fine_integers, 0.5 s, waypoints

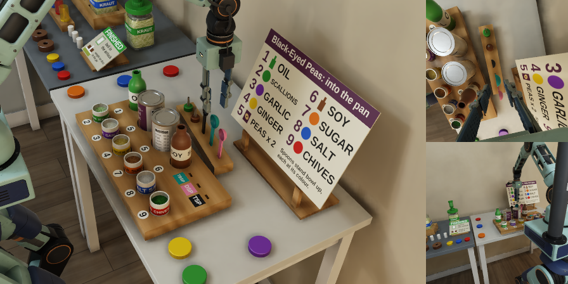R 589 -51 177, 1 0 -100, 100 -4 1, 38. Base. Camera 21 -940 951, 41 64 -65, 86 -50 5
58908,-5091,17704,22644,21739,89,3781,0,0,0

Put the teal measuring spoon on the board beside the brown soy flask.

58798,-5006,12508,23320,21018,83,3781,-11,-4,0
